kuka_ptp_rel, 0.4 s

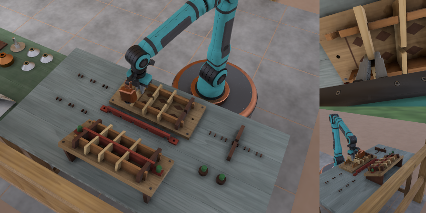R joints 5 -3 110 0 73 -22, 611 -53 75, 0 0 -100, -28 96 0, 11. Camera 1168 652 1175, -41 -42 -81, -71 70 0

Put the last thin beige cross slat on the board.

PTP_REL {A1 -0.08, A2 0.23, A3 0.89, A4 0.00, A5 -1.11, A6 0.09}
GRIP(0.0)
